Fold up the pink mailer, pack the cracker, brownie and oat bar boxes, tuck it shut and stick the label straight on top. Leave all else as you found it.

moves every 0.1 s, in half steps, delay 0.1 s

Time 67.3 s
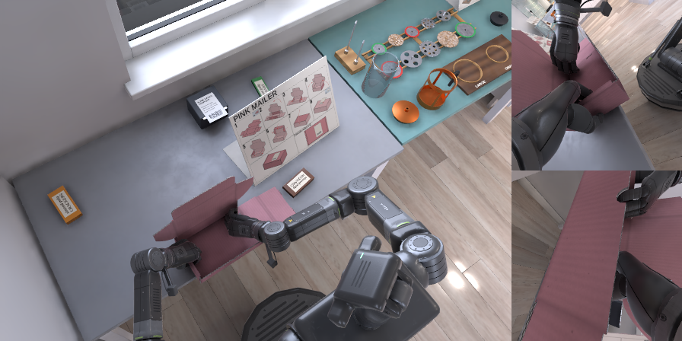C564 R502855372493573568401503487000t515543622i525556625m504555623r488554620l473554608e599812377 L463855335500600500416500445005t516461622i521441624m504440623r488440621l473439609e451804249

hold
hold
L505516501
R504516500t503522489i496487494m500495498 L505522501i500505498r500500501
R504506500t501508497i498496498m500498499
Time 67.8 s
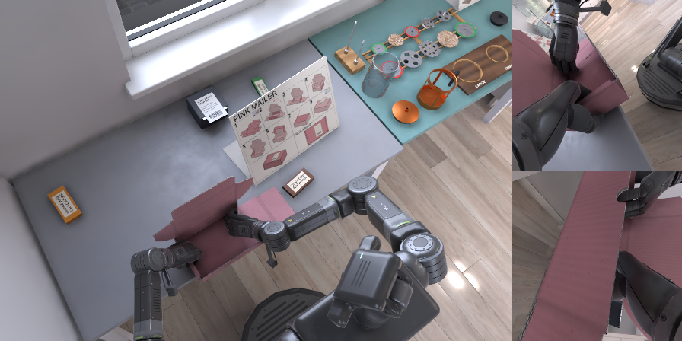C564 R502855372493573568401503487000t515543622i525556625m504555623r488554620l473554608e599812377 L463856335500600500416500445005t516461622i520441624m504440624r488440621l473439609e451805249

R504494500t500499500i501500500m500501500r500501500l500501500 L505516501t501488496r500501500
R503490501t501498500i501501500r500501500l500502500 Li500504499r500502499
R502488499t501500500i501500500l500501500 Lm501500500
R509466488t501501500i500501500m500501500r500501500l500501500
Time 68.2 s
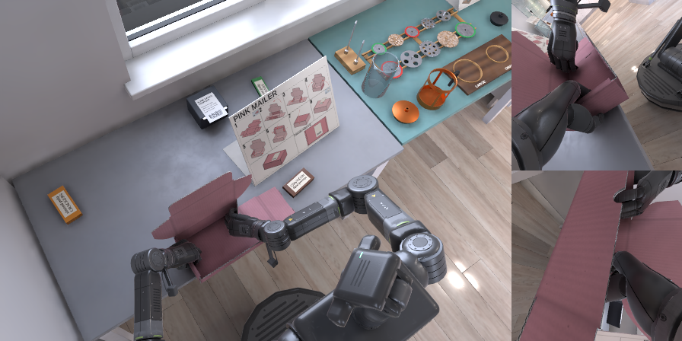C564 R502854372494574568401504487001t514541623i525557625m504556624r488556620l473555608e599811377 L463857335500600500416501445005t516461623i521441624m504440624r488441621l473439609e451805249

R515436477498500501500t501498500i501504500m500504500r500504500l500504500
R518426475488500503500t500488500i499509500m500510500r500505500l499511501
R519434482479502503500t500491501i498502501m500504501r500504501l500507501e510476520
R521448492470504504500t500489501i498505501m500507501r500508501l500509500 Le500500500
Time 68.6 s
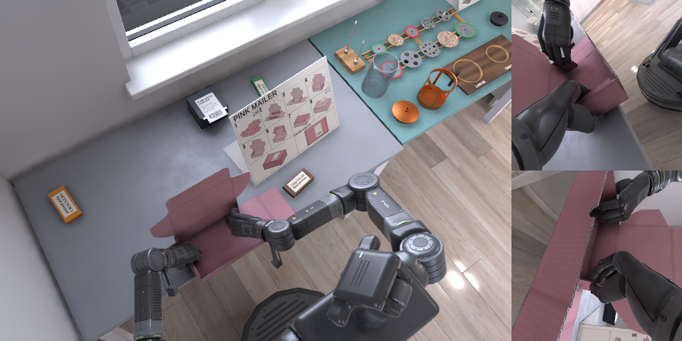C564 R505844368493576565401503487009t515537623i525561625m504561624r488559620l473560609e600809379 L463857335500600500416501445005t516461623i521441624m505440624r488441621l473439609e451805249

R522452498465504504500t500495501i498503500
R525464504463504504500t500493501i498508500m500508501r500509500l500509500
R528472509464504505500m500505501
R534482517466512506500t500496500m500503500
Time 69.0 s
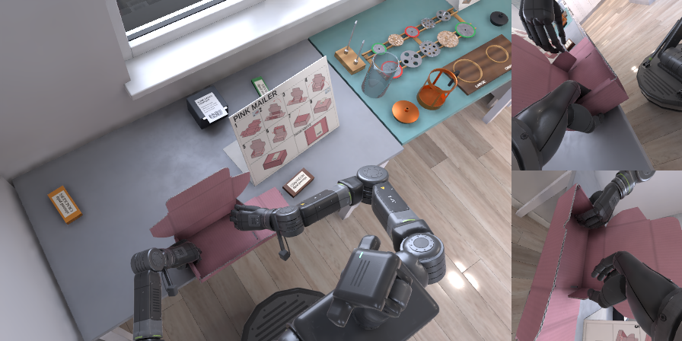C564 R509835366493588547401498489026t515526624i522567625m504568625r488568621l473570609e605805383 L463857335501600500416501445005t516461623i521441624m505440624r488441621l473439609e451804249

R537488522471518506500l500501500
R536494525473522505500t500496500i500503500m500503500r500503500l500503500
R534496526473524505500i500503500
R533498525471526506500
